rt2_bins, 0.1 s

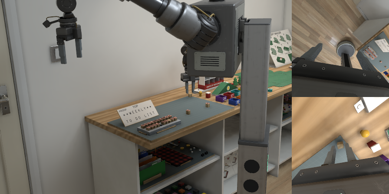R 333 -736 51, 0 0 -100, -81 -59 0, 30. L 563 289 473, 0 0 -100, 0 -100 0, 110. Base. Camera -202 1567 750, 33 -90 -30, -94 -33 -4

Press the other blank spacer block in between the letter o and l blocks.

0 128 128 125 128 128 128 186 128 128 128 128 128 128 0 128 128 128
